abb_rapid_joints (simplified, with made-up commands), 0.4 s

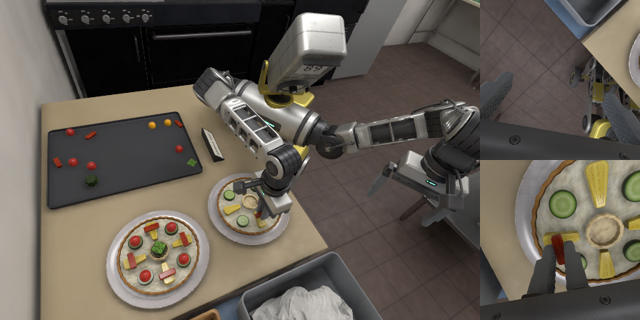R joints 126 -19 -106 57 -46 88 101, 387 159 68, -1 -1 -100, -51 -86 1, 12. L joints 11 132 14 89 134 -112 9, 292 413 235, 0 0 -100, 0 -100 0, 110. Torso joints 247. Base. Camera 772 232 675, -61 -27 -74, -54 83 14
T_ROB_R: MoveAbsJ [125.7,-19.3,-106.4,56.9,-46.1,87.8,101.0], v10, fine, tool0;
T_ROB_R: g_MoveTo 12.3;
T_ROB_L: MoveAbsJ [11.0,132.2,13.8,89.0,134.5,-111.7,9.1], v10, fine, tool0;
T_ROB_L: g_MoveTo 110.0;
Set_torso [246.5];
Set_base [0.0,0.0,0.0];

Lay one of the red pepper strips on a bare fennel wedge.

T_ROB_R: MoveAbsJ [125.4,-19.9,-106.6,56.3,-46.4,87.4,100.9], v20, fine, tool0;
T_ROB_R: g_MoveTo 11.1;
Set_base [0.1,-0.2,0.0];
